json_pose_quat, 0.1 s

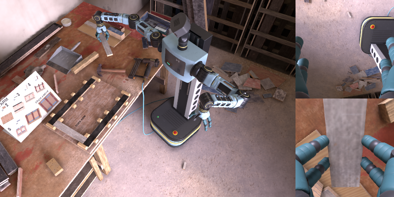R 242 -742 924, 3 10 -99, 94 -34 0, 43, tips 19 -28 130, 19 30 131, -19 30 131, -19 -29 131. L 310 422 1042, 0 0 -100, 0 -100 0, 112, tips 19 66 131, 19 -66 131, -19 -66 131, -19 66 131. Base. Camera 1074 810 2382, -38 -44 -81, -75 66 -1
{"right": {"position": [0.242, -0.742, 0.924], "rotation": [0.032, -0.819, -0.572, -0.042], "gripper": 0.043, "thumb": [0.019, -0.028, 0.130], "index": [0.019, 0.030, 0.131], "middle": [-0.019, 0.030, 0.131], "ring": [-0.019, -0.029, 0.131]}, "left": {"position": [0.310, 0.422, 1.042], "rotation": [0.001, 1.000, 0.000, -0.001], "gripper": 0.112, "thumb": [0.019, 0.066, 0.131], "index": [0.019, -0.066, 0.131], "middle": [-0.019, -0.066, 0.131], "ring": [-0.019, 0.066, 0.131]}, "base": [0.000, 0.000, 0.000]}

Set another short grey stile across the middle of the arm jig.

{"right": {"position": [0.240, -0.742, 0.925], "rotation": [0.029, -0.816, -0.576, -0.047], "gripper": 0.028, "thumb": [0.019, 0.005, 0.116], "index": [0.018, -0.020, 0.101], "middle": [-0.020, -0.019, 0.101], "ring": [-0.020, 0.019, 0.104]}, "left": {"position": [0.309, 0.422, 1.043], "rotation": [0.000, 1.000, 0.000, -0.001]}, "base": [-0.005, 0.048, 0.110]}
